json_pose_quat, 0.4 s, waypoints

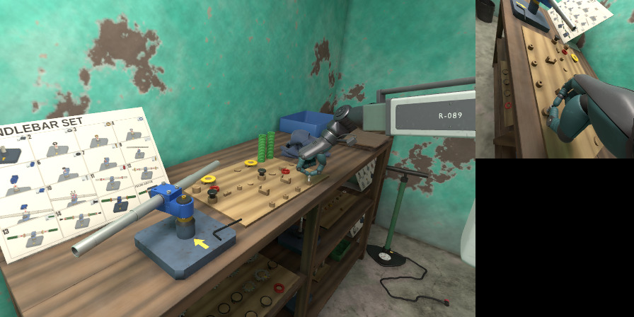R 610 -4 37, 0 0 -100, 50 87 0, 0, tips 18 38 104, 20 54 103, 7 32 71, -8 28 65, -17 31 57. Base. Camera 16 683 433, 78 -52 -36, -55 -84 2
{"arm": {"position": [0.610, -0.004, 0.037], "rotation": [0.001, -0.260, -0.966, 0.001], "gripper": 0.000, "thumb": [0.018, 0.038, 0.104], "index": [0.020, 0.054, 0.103], "middle": [0.007, 0.032, 0.071], "ring": [-0.008, 0.028, 0.065], "little": [-0.017, 0.031, 0.057]}, "base": [0.000, 0.000, 0.000]}

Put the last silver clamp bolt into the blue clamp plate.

{"arm": {"position": [0.610, -0.004, 0.050], "thumb": [0.018, 0.044, 0.101], "index": [0.021, 0.049, 0.100], "middle": [0.007, 0.032, 0.070], "ring": [-0.008, 0.029, 0.063], "little": [-0.016, 0.031, 0.057]}}
